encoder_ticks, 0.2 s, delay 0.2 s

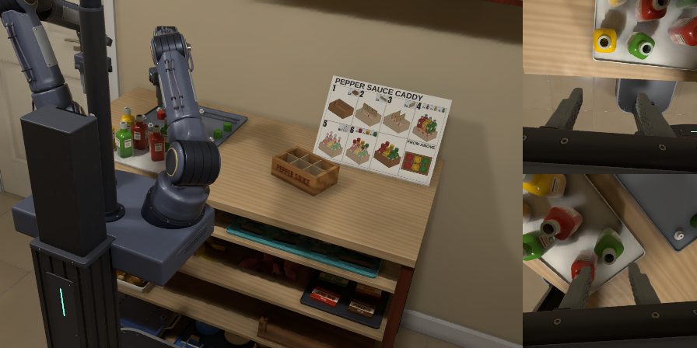R joints -50 71 -28 45 10 80 -19, 519 166 187, 0 -1 -100, 80 -60 1, 45. L joints 38 2 28 111 -22 65 -2, 355 333 240, 0 0 -100, -1 -100 0, 66. Torso joints 586. Base. Camera -991 -804 962, 80 32 -50, 41 -91 7
1473,2853,1728,2558,2167,2959,1835,45,2484,2065,2365,3309,1792,2792,2025,66,586,0,0,2048

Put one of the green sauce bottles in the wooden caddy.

1475,2859,1731,2572,2169,2936,1836,45,2485,2065,2365,3309,1793,2792,2024,66,586,0,0,2048
